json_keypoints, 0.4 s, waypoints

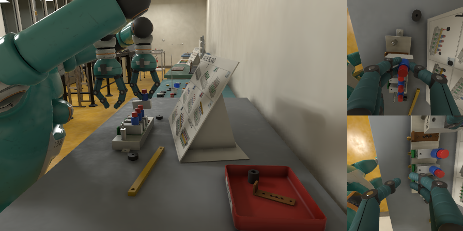R 308 41 120, 4 -1 -100, 95 -30 4, 17, tips 0 -18 145, 12 17 147, -12 17 147. L 429 115 128, 0 -1 -100, 95 -30 0, 13, tips 0 15 145, 12 -15 147, -12 -16 147. Base. Camera 321 -855 317, 21 94 -27, 98 -22 -2
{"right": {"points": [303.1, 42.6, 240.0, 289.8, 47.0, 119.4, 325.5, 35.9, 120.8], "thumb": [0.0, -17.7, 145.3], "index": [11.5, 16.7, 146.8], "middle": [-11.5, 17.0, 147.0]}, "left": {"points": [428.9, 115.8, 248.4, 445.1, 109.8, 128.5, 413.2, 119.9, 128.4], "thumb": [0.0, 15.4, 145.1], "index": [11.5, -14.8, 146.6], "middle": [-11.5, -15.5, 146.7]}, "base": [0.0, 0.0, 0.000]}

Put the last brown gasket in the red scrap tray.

{"right": {"points": [353.3, 127.5, 217.0, 344.9, 130.7, 95.9, 380.4, 119.4, 99.0], "thumb": [0.0, -17.2, 145.2], "index": [11.5, 16.5, 146.1], "middle": [-11.5, 16.9, 147.0]}, "left": {"points": [516.9, 194.0, 288.8, 527.2, 190.6, 168.9, 508.2, 196.6, 168.8], "thumb": [0.0, 3.8, 139.9], "index": [11.5, -3.8, 142.6], "middle": [-11.5, -5.5, 143.3]}}
